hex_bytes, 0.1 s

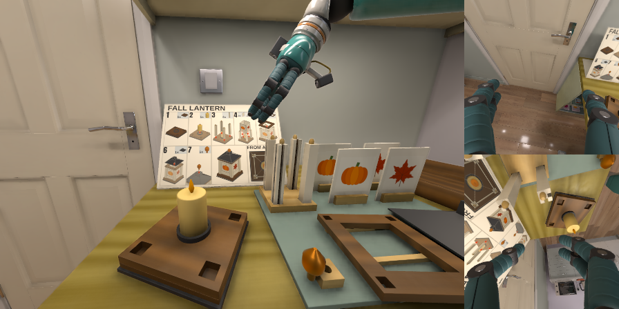R 54 -7 333, -55 84 2, -7 -3 -100, 54, tips 0 -36 145, 12 35 147, -12 35 147. L -472 -101 117, -15 64 75, 98 -1 21, 126, tips 0 75 145, 12 -74 147, -12 -74 147. Base. Head 0 14. Camera 215, 0 24 97, 100 0 0

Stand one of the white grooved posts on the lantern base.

8917627C57C67AB78F91C800800800800800800800800800800800800800800800000800800800800800800800800800800800800800800
